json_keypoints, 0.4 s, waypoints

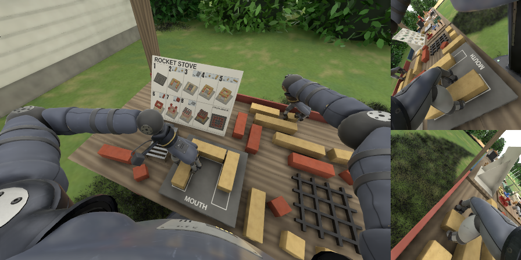R 688 -385 828, 0 0 -100, -2 -100 0, 46, tips 15 16 124, 24 77 126, 6 77 126, -10 41 66, -22 39 59. L 299 87 866, 0 0 -100, 16 99 0, 42, tips 15 -17 124, 25 -74 125, 7 -74 126, -10 -43 56, -22 -42 51. Base. Camera 123 15 1340, 59 12 -80, 21 -98 0
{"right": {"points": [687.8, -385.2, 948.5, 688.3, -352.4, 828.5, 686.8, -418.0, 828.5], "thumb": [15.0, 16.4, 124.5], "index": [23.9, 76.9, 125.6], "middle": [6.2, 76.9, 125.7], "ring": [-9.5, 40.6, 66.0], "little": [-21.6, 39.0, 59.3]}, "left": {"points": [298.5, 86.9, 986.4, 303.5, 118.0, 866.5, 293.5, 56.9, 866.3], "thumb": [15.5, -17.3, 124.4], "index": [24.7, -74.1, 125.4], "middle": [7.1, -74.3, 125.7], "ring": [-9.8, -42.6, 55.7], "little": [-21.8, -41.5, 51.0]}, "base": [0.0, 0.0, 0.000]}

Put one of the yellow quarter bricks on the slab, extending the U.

{"right": {"points": [687.7, -385.1, 946.3, 688.2, -361.3, 826.3, 687.1, -409.0, 826.4], "thumb": [17.9, 48.6, 114.6], "index": [22.5, 60.4, 121.8], "middle": [5.7, 61.0, 120.5], "ring": [-9.5, 40.6, 63.0], "little": [-20.6, 39.9, 57.3]}, "left": {"points": [297.5, 86.7, 977.9, 302.8, 117.9, 858.1, 292.8, 56.3, 857.8], "thumb": [15.4, -15.5, 124.4], "index": [24.5, -75.7, 125.4], "middle": [7.1, -75.9, 125.7], "ring": [-10.1, -42.4, 56.0], "little": [-21.5, -41.5, 51.0]}, "base": [0.0, 0.0, 0.001]}
